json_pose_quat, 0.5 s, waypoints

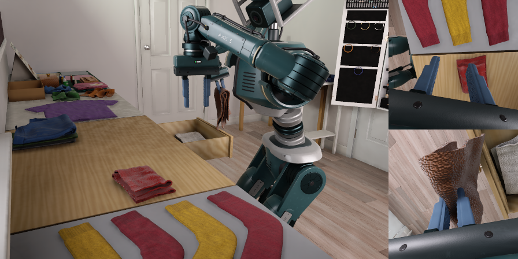R 63 -561 966, -30 0 -96, 96 -1 -30, 11. L 359 327 1125, -1 2 -100, 100 0 -1, 41. Base. Camera 519 1219 1337, -16 -94 -30, -99 17 1
{"right": {"position": [0.063, -0.561, 0.966], "rotation": [0.105, -0.702, -0.696, 0.107], "gripper": 0.011}, "left": {"position": [0.359, 0.327, 1.125], "rotation": [0.013, -0.705, -0.709, -0.003], "gripper": 0.041}, "base": [0.000, 0.000, 0.000]}

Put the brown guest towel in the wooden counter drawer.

{"right": {"position": [0.041, -0.517, 0.910], "rotation": [0.123, -0.604, -0.772, 0.157], "gripper": 0.007}, "left": {"position": [0.360, 0.327, 1.125]}}
